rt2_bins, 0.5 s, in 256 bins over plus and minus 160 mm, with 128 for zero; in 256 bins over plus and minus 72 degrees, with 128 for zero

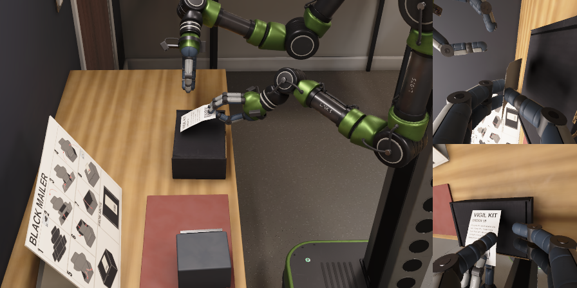R 602 -107 1079, 5 35 -94, -1 -94 -35, 20, tips 0 -19 145, 12 18 147, -12 18 147. L 529 -30 1044, 99 -3 -14, -14 1 -99, 0, tips 0 6 144, 12 -6 146, -12 -6 146. Base. Camera 573 1297 1974, -3 -78 -62, -100 3 1

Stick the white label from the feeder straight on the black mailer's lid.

0 122 181 106 128 128 128 215 128 128 128 128 128 128 128 128 128 123 127 105 129 157 127 255 128 128 128 128 128 128 128 128 128 128 128 128
